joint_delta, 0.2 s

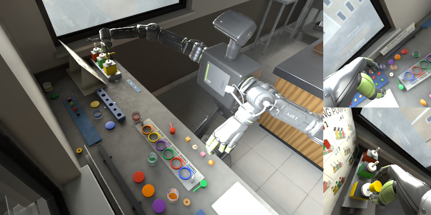R joints 113 61 -120 45 67 -87 83, 459 -709 196, -3 0 -100, -20 -98 1, 48, tips 14 15 124, 24 78 125, 7 78 125, -10 41 61, -22 40 56. L joints 144 73 -109 113 93 -85 39, 422 331 347, 1 1 -100, -100 0 -1, 59, tips 15 -10 124, 24 -84 126, 7 -84 125, -10 -40 66, -21 -39 59. Torso joints 450. Base. Camera 810 539 962, -38 -57 -73, -84 55 1

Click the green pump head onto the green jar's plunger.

R502498501497500498498499t500500500i500500500m500500500r500500502l500500502 L500500500500500500500499t500500500i500499500m500500500l499500499 B500500500
